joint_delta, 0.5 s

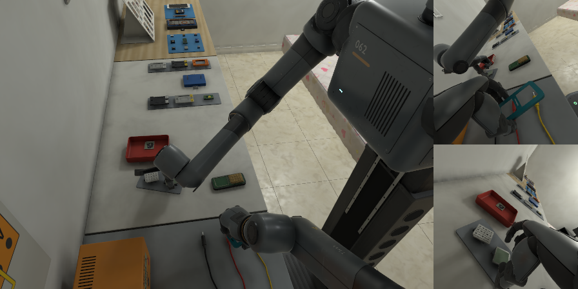R joints 26 17 -41 73 4 -109 134, 537 -220 27, 0 0 -100, -13 -99 0, 26, tips 17 17 108, 27 76 109, 6 44 75, -13 40 66. L joints 59 63 -104 123 33 -22 28, 395 53 78, -1 0 -100, -30 95 0, 43, tips 16 -16 123, 26 -76 124, 6 -76 124, -14 -43 57. Torso joints 763. Base. Camera 556 400 783, -19 -68 -70, -97 25 2

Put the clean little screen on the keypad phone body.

R501496497493500506501500t500501500i500499500m500500499r500500500 L500500500500500500500485t501483497i499508499m500508498r500500500 B500500500
